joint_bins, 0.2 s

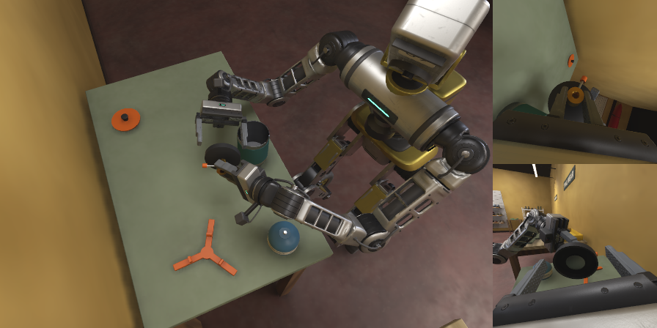R joints 19 25 10 112 -85 68 -57, 485 -177 214, 50 87 0, 84 -48 25, 110. L joints 49 1 -31 89 -115 65 64, 525 -116 197, 27 -91 -32, 11 -30 95, 27. Torso joints 305. Base. Camera 711 265 961, -28 -41 -87, -82 57 0

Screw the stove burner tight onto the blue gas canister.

128 128 128 128 128 128 128 255 125 127 134 134 126 127 151 39 128 128 128 128
